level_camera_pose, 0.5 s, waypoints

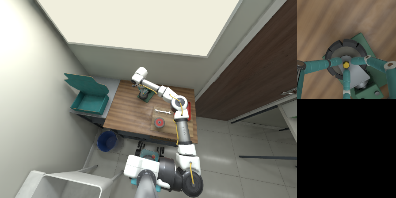R -56 867 548, 0 100 0, 13 0 99, 21, tips 0 -17 200, 15 8 199, -14 9 200. Camera 969, 0 87 49, 100 0 0
R486717387500600500513500599021t500500500i500500500m500500500

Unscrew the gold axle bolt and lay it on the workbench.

R486717387500600500526500596021
